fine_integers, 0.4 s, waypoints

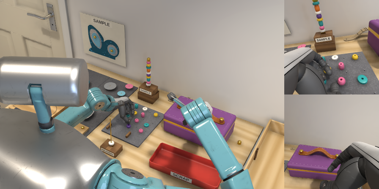R 513 -216 221, 17 47 -87, 94 -34 0, 13, tips 15 27 124, 16 67 126, 6 44 74. L 603 76 30, 16 -48 -86, -95 -32 0, 11, tips 17 -28 106, 18 -65 108, 6 -43 74. Base. Camera -341 -551 1026, 68 41 -61, 52 -85 0
51268,-21626,22073,-22747,-15946,-6126,1316,1520,2719,12429,1553,6702,12559,629,4368,7388,60298,7561,3039,22480,-16161,6091,1085,1743,-2833,10614,1790,-6521,10813,619,-4316,7367,0,0,0

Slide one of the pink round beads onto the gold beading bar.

51251,-21638,22103,-22740,-15946,-6137,1326,1536,2705,12432,1543,6697,12559,624,4377,7409,61101,5926,2087,22562,-16072,6114,1083,1747,-2824,10616,1792,-6507,10815,619,-4320,7382,0,4,-1
